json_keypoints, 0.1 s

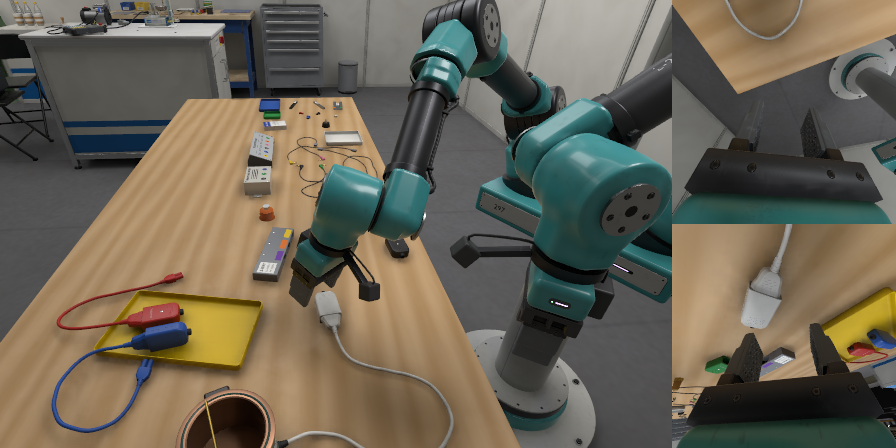R 787 -118 872, 16 -23 -96, 96 26 10, 60. L 678 190 970, 4 0 -100, -89 -46 -3, 48. Camera 1054 300 1324, -50 -67 -55, -81 59 2
{"right": {"points": [768.0, -90.1, 986.7, 749.2, -128.2, 867.6, 825.6, -107.7, 875.5]}, "left": {"points": [674.0, 189.9, 1090.0, 648.1, 174.9, 968.9, 708.6, 206.0, 971.2]}}

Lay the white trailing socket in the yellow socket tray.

{"right": {"points": [760.0, -112.7, 985.8, 735.9, -117.4, 861.8, 814.8, -119.1, 872.1]}, "left": {"points": [674.2, 189.8, 1090.2, 648.3, 174.8, 969.1, 708.8, 205.9, 971.4]}}
